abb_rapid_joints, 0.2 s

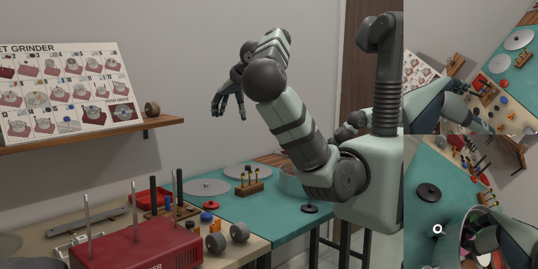R joints 142 73 38 134 43 0 -76, 398 -223 56, 0 0 -100, 72 69 0, 9, tips 12 28 104, 20 50 106, 5 50 105, -8 36 47. L joints 170 40 64 107 84 -31 -28, 402 210 369, 0 0 -100, -100 0 0, 81, tips 13 10 103, 18 -89 104, 3 -89 105, -11 -90 102. Torso joints 628. Base. Camera -403 984 573, 75 -62 -23, -64 -77 -2
T_ROB_R: MoveAbsJ [141.9,72.8,37.6,134.3,43.1,0.3,-75.6], vmax, fine, tool0;
T_ROB_R: g_MoveTo 9.5;
T_ROB_R: Set_thumb [11.7,28.0,104.5];
T_ROB_R: Set_index [19.9,50.0,105.6];
T_ROB_R: Set_middle [4.6,50.1,104.8];
T_ROB_R: Set_ring [-8.3,35.7,46.8];
T_ROB_L: MoveAbsJ [169.8,39.7,63.7,107.2,83.8,-31.2,-28.5], vmax, fine, tool0;
T_ROB_L: g_MoveTo 80.6;
T_ROB_L: Set_thumb [12.6,10.3,103.3];
T_ROB_L: Set_index [17.7,-89.0,104.3];
T_ROB_L: Set_middle [3.3,-89.5,105.3];
T_ROB_L: Set_ring [-10.6,-90.1,102.1];
Set_torso [627.9];
Set_base [0.0,0.0,0.0];

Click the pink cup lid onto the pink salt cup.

T_ROB_R: MoveAbsJ [143.1,72.6,38.1,134.4,44.0,-0.7,-74.5], vmax, fine, tool0;
T_ROB_R: g_MoveTo 11.6;
T_ROB_R: Set_thumb [11.7,26.0,104.5];
T_ROB_R: Set_index [20.0,51.7,105.5];
T_ROB_R: Set_middle [4.6,52.1,104.8];
T_ROB_R: Set_ring [-8.2,35.8,46.7];
T_ROB_L: MoveAbsJ [169.9,39.8,63.7,107.3,83.8,-31.2,-28.4], vmax, fine, tool0;
Set_base [-0.1,0.0,0.0];
